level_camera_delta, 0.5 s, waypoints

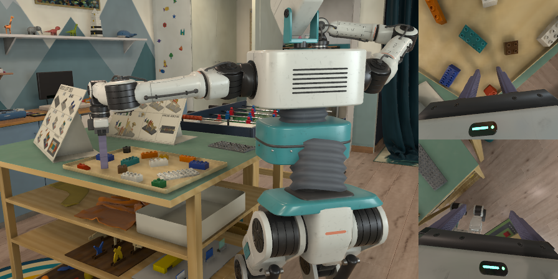R 436 161 1579, 0 100 0, 98 0 18, 128. L -377 370 1325, 0 100 0, 27 0 -96, 48. Base. Camera 394, 0 22 98, 100 2 0

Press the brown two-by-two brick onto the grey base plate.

L500472499501502500501 B500500500
